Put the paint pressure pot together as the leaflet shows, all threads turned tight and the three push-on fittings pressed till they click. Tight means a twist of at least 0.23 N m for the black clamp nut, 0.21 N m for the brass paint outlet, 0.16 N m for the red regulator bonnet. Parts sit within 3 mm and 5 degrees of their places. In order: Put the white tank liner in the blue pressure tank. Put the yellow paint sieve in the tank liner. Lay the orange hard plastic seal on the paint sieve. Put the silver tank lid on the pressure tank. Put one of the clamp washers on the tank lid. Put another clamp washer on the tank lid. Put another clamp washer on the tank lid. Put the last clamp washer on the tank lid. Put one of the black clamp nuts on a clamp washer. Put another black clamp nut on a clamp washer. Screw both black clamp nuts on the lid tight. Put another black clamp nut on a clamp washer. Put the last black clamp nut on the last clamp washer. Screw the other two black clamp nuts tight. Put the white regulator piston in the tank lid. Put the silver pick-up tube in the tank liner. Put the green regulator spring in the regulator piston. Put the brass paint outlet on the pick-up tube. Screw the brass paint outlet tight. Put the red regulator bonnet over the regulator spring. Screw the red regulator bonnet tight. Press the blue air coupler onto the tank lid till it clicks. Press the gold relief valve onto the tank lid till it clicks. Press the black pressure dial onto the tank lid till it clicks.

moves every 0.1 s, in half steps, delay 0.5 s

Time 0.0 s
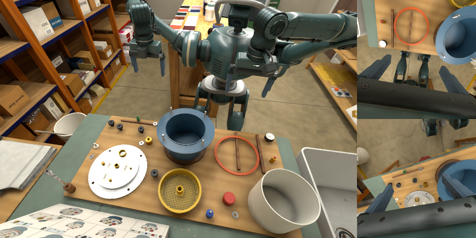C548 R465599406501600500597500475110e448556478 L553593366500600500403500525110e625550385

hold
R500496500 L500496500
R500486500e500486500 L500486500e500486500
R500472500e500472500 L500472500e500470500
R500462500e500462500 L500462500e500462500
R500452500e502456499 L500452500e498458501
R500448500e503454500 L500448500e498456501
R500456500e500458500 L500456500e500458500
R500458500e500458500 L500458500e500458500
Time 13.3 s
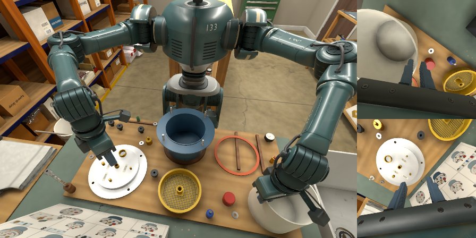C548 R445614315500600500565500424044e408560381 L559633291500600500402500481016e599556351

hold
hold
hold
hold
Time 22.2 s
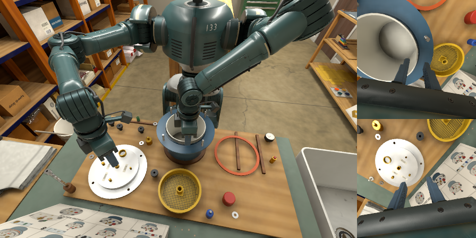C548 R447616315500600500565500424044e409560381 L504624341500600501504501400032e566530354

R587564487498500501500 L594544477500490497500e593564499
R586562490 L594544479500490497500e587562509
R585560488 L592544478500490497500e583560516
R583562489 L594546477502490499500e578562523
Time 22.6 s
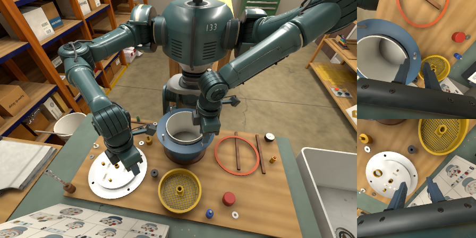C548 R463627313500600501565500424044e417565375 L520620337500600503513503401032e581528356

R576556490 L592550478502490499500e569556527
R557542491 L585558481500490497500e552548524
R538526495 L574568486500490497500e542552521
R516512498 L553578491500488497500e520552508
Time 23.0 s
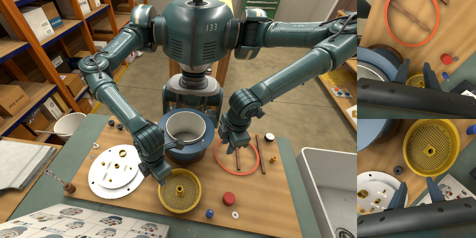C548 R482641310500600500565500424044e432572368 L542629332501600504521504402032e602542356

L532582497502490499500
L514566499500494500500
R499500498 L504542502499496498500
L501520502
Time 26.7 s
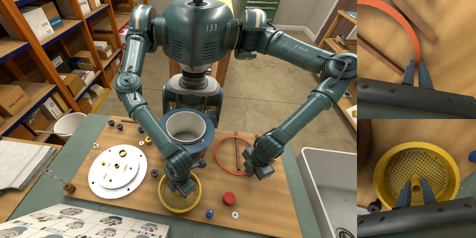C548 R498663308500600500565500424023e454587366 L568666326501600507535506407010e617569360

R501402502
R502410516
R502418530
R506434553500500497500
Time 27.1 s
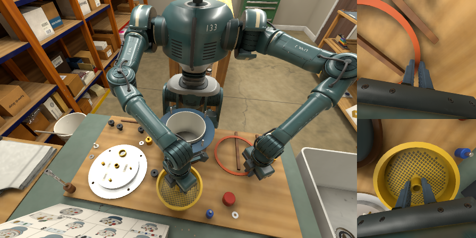C548 R497649307500600500565500424023e451580364 L568666326501600507535506407010e617569360

R510450572
R510470586
R513482594
R513492597
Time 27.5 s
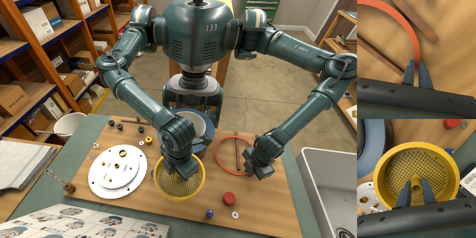C548 R498630308500600500565500424023e447569364 L568666326501600507535506407010e617569360

R514498598e471488511
R514502598
R513508597
R512514582
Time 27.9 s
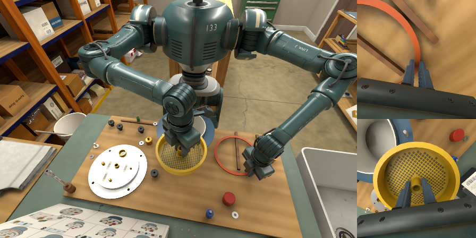C548 R499619325501600500565499424023e436562366 L568666326501600507535506407010e617569360

R512520568
R507520547
R505514528
R502508513
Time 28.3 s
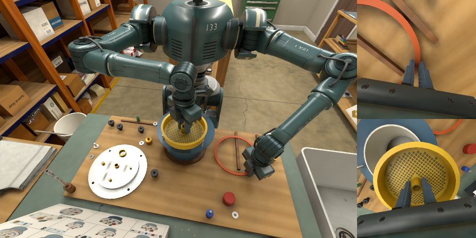C548 R502618347501600500565499424023e429560369 L568666326501600507535506407010e617569360

hold
R500500500
hold
hold
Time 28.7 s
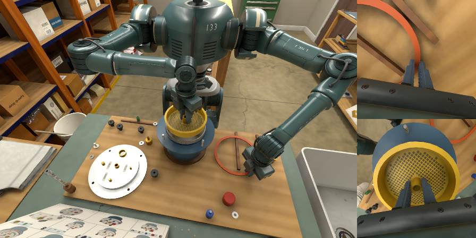C548 R503621359501600500565499424023e428561369 L568666326501600507535506407010e617569360

R500504500
R502508499
R500510497
R499510498500498503500
R498510501
R500510500500500500500
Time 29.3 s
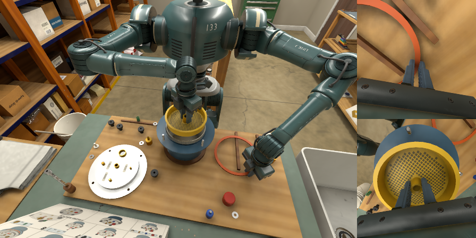C548 R504622361501600500565500424023e428562369 L568666326501600507535506407010e617569360

R500510500
R500510500
R500510500
R500510500
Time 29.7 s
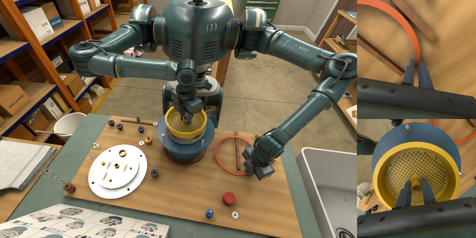C548 R504625361500600500565500424023e428563369 L568666326501600507535506407010e617569360

R500510500
R500510500
R500510500
R500510500
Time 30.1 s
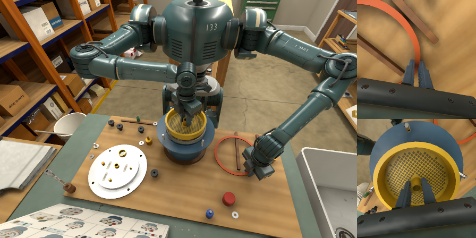C548 R504627361501600500565500424023e428564369 L568666326501600507535506407010e617569360

R500510500
R500510500
R500512500
R500512500
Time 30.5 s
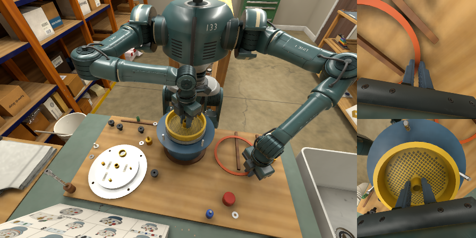C548 R504630361500600500565500424023e429566369 L568666326501600507535506407010e617569360

R500510500
R500510500
R500510500
R501510502
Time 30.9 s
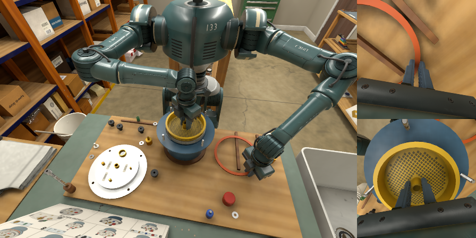C548 R504632361501600500565500424023e429567369 L568666326501600507535506407010e617569360

hold
hold
hold
hold
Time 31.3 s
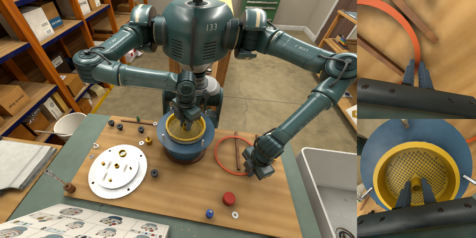C548 R503635361500600500565500424023e429568369 L568666326501600507535506407010e617569360

R500500500500500500513 L500490500
L502476499500498500500
L503456498499496498500
R499498498 L506438498499496498500
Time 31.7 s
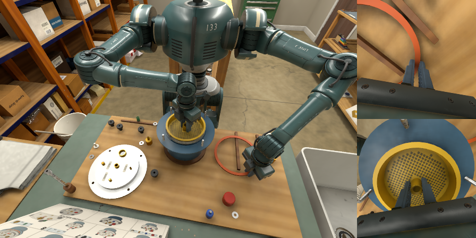C548 R504636361501600500565500424023e429569369 L568666326501600507535506407010e617569360

R500490500 L510418497499494498500
R500476500 L510404497499492498500e526454526
R499454498 L506400498497490500500e519454523
R491436494 L502398499496490498500
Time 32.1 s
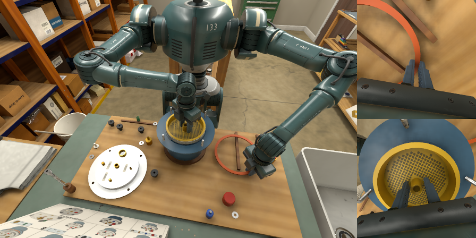C548 R504636361501600500565500424036e429569369 L568662326501600506536505407010e617568361

R475428486 L488402501498486497500
R457436474 L470412502498484497500
R438462458 L446424504495482496500
R421490448e446490531 L430438509492478496500
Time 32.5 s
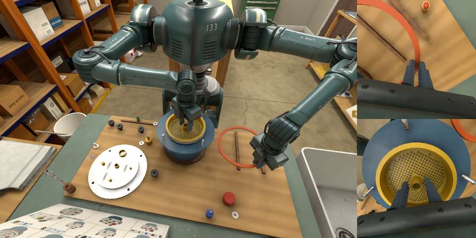C548 R504632361501600500565500424036e429568369 L570643325502600504541503409010e622560365

R414512446e449502532 L416454514492476496500
R413526447 L408468519493478497500e435462465
R412532450 L408482529493478497500e432466467
R409536452498500501500 L409492538493480497500e432472470
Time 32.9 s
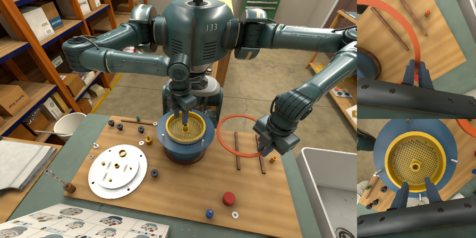C548 R497618356501600500565500424036e424560371 L565622325504600502551499414010e624552368

R408536461 L415502549494482499500e431480473
R407536466 L421510554496484501500e432482477
R404538473 L431516555496488501500
R404540480 L443514548497490500500
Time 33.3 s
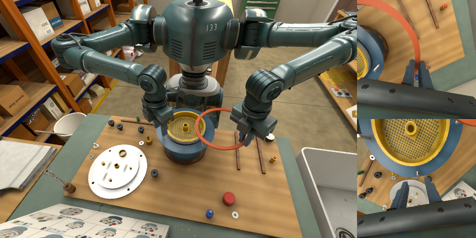C548 R481620346501600501565500424036e412561378 L549614328507600497563494423010e612544362

R407546483 L458512535498494501500
R413552486 L474508519
R431564490 L489504508
R451570493
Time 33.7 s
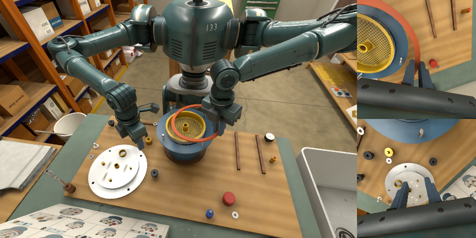C548 R458629336501600500565500424036e403565385 L528614340509599493574488434010e596538355

R475558496
R490540500 L502500499500498500500
R500520500
R502506499 L500500500
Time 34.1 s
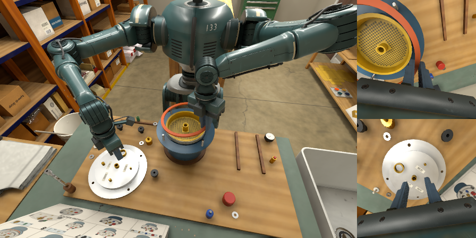C548 R438640332501600500565500424036e396570393 L520617347509599492576488437010e587538353

hold
hold
hold
hold
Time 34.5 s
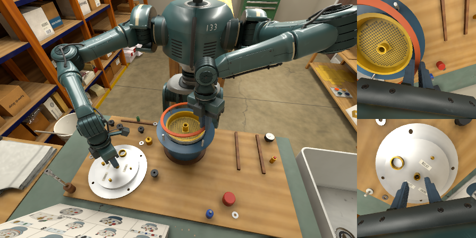C548 R433651331501600500565500424036e396575394 L520617347509599492577488437010e586538353

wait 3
R500500500501500502493 L500502500
R501504502 L500506500
R503508500 L500510500
R502510499 L500512500
R500510500 L500512500
R500512500498502501500 L500510500
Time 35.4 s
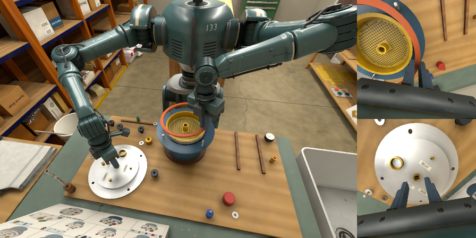C548 R433651331501600500565500424036e396576394 L520617347509599492577488437010e586538353

R500512500 L498510501
R501510502500500500500 L498510501
R500510500 L500512500
R500510500 L500512500502502499500
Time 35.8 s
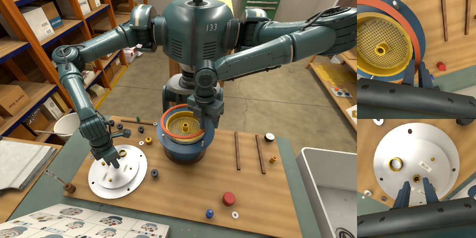C548 R433653331500600501565501424029e397576393 L520619347510599492577487437010e586539352

R500510500 L500510500
R500510500 L500510500
R500512500 L500510500
R500512500 L500510500
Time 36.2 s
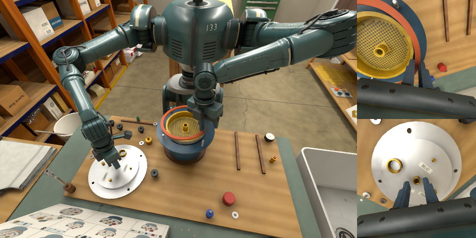C548 R433656331500600500565500424029e397577393 L520621347509599492577488437010e585540351

R500510500 L500512500
R500510500 L500512500
R500510500500500500479 L500508497
L500506497
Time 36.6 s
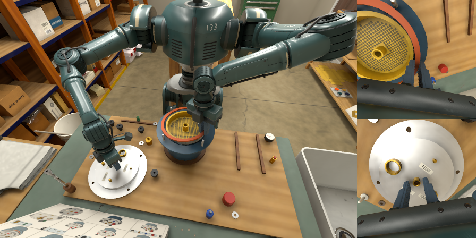C548 R433658331500600500565500424029e397578393 L520624347510599492576487437010e584541351

L502508499
hold
hold
hold
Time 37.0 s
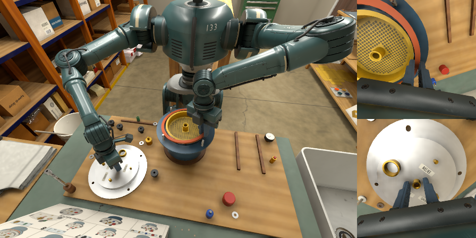C548 R433660331500600500565500424029e398579393 L520626347510599492576487437010e584543350

R500490500500502500500 L500500500500500500512
R500480500500504500500
R502456499500512500500
R503436498498518501500 L501498502500500500520
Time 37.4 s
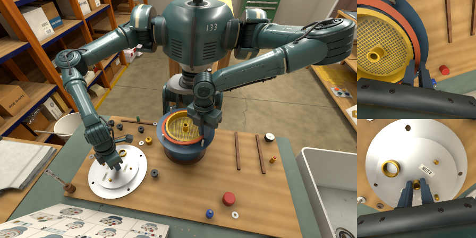C548 R433661331500600500565500424017e398580392 L520628346510599492576487437010e584543350

R502414499497524500500e491462504 L501488502500498500500
R500406500499530498500e489456508 L500476500500494503500
R503406500500534500500 L499462496500484503500
R504410502500536500500 L501454487500476503500
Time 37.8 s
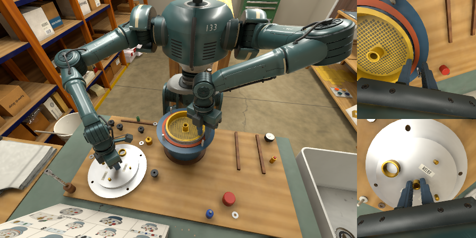C548 R433659331500600501563501422017e398579393 L520628346510599492576487437022e584543350

R506412498499536498500 L506462471499470506500
R509418499500534500500 L510478456499468506500e516492506
R519424499500532500500 L516500440499466506500e511502502
R529434496500532500500 L520518429499466506500
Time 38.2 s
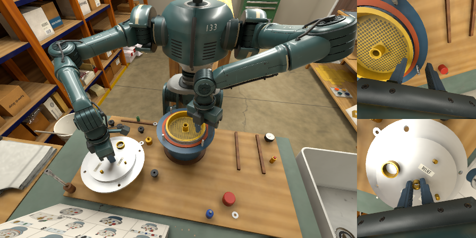C548 R433642331500600500545500411017e395572394 L520624346509599493579488440042e585542350

R541448495500534500500 L524530421500466503500
R553458494499534498500 L528536416500466503500
R562472497500534500500 L531540416499466506500
R572480497500534500500 L532542418499466506500
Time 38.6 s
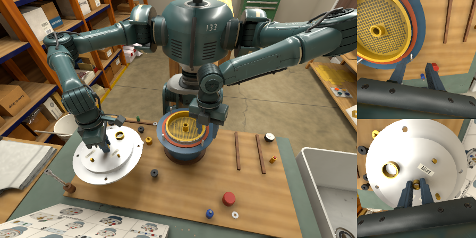C548 R435624331499600500519501402017e395565395 L521617338507600494591491459042e588539352

R580486502500532500500 L534544421500466503500
R582490508500532500500 L537548424500466503500
R579494517500534500500e532490472 L540550429498466504500
R579494524499534498500e533486474 L543554432500466503500
